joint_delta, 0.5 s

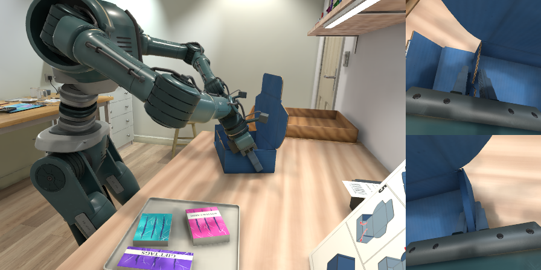R joints 62 32 -89 98 34 -69 74, 522 -107 23, 51 2 -86, 4 -100 0, 10. L joints 83 33 -113 106 41 -64 94, 507 123 52, 53 1 -85, 3 -100 1, 22. Torso joints 415. Base. Camera 333 -884 345, 2 96 -28, 100 -2 2

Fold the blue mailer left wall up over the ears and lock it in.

R481493487481465517518499 L611620492570704534227500 T499 B500500500
